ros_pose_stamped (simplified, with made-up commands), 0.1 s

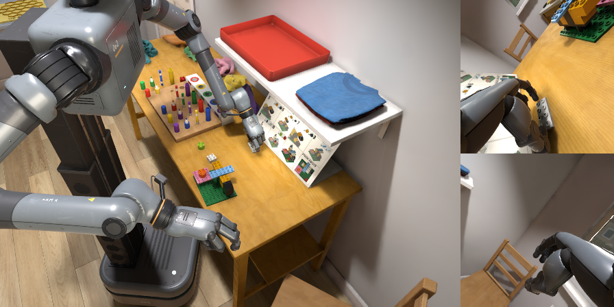R 419 -412 378, 47 -6 -88, 87 -15 47, 44, tips 17 16 124, 26 77 125, 6 77 125, -13 40 67. L 493 270 18, 20 7 -98, -54 84 -4, 34, tips 17 -11 111, 27 -81 113, 6 -44 75, -13 -40 67. Base. Camera 465 -776 1045, -5 69 -72, 100 8 1
right_pose: {position: {x: 0.4189, y: -0.4123, z: 0.3784}, orientation: {x: 0.740, y: 0.627, z: 0.165, w: 0.178}}
right_gripper: {position: 0.0444}
right_thumb: {thumb_x: 0.0171, thumb_y: 0.0159, thumb_z: 0.1239}
right_index: {index_x: 0.0263, index_y: 0.0770, index_z: 0.1250}
right_middle: {middle_x: 0.0056, middle_y: 0.0767, middle_z: 0.1250}
right_ring: {ring_x: -0.0131, ring_y: 0.0403, ring_z: 0.0666}
left_pose: {position: {x: 0.4925, y: 0.2700, z: 0.0175}, orientation: {x: -0.280, y: 0.954, z: 0.008, w: 0.105}}
left_gripper: {position: 0.0343}
left_thumb: {thumb_x: 0.0171, thumb_y: -0.0114, thumb_z: 0.1114}
left_index: {index_x: 0.0270, index_y: -0.0806, index_z: 0.1131}
left_middle: {middle_x: 0.0056, middle_y: -0.0439, middle_z: 0.0747}
left_ring: {ring_x: -0.0131, ring_y: -0.0404, ring_z: 0.0666}
base: {forward: 0.0000, left: 0.0000, turn_left: 0.000}

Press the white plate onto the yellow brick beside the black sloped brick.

right_pose: {position: {x: 0.4190, y: -0.4124, z: 0.3784}, orientation: {x: 0.740, y: 0.627, z: 0.165, w: 0.178}}
right_gripper: {position: 0.0448}
right_thumb: {thumb_x: 0.0172, thumb_y: 0.0160, thumb_z: 0.1239}
right_index: {index_x: 0.0266, index_y: 0.0770, index_z: 0.1250}
right_ring: {ring_x: -0.0132, ring_y: 0.0406, ring_z: 0.0660}
left_pose: {position: {x: 0.4926, y: 0.2700, z: 0.0155}, orientation: {x: -0.280, y: 0.954, z: 0.008, w: 0.105}}
left_gripper: {position: 0.0345}
left_thumb: {thumb_x: 0.0172, thumb_y: -0.0111, thumb_z: 0.1121}
left_index: {index_x: 0.0269, index_y: -0.0808, index_z: 0.1132}
left_middle: {middle_x: 0.0056, middle_y: -0.0439, middle_z: 0.0755}
left_ring: {ring_x: -0.0132, ring_y: -0.0404, ring_z: 0.0666}
